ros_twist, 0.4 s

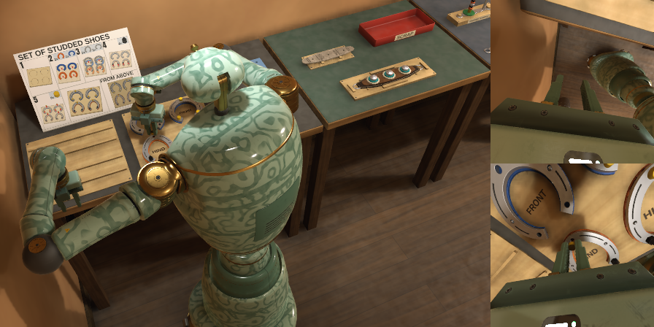R 479 -1 52, 0 0 -100, -78 -62 0, 13. L 343 400 125, 0 0 -100, -38 -93 1, 35. Base. Camera -628 595 1303, 46 -45 -77, -70 -71 -1

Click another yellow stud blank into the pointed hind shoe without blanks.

right_twist: {linear: {x: -0.001, y: -0.004, z: -0.021}, angular: {x: 0.00, y: 0.00, z: 0.00}}
right_gripper: {position: 0.000}
left_twist: {linear: {x: 0.000, y: 0.000, z: 0.000}, angular: {x: 0.00, y: 0.00, z: 0.00}}
left_gripper: {position: 0.035}
cmd_vel: {linear: {x: 0.000, y: 0.000}, angular: {z: 0.000}}
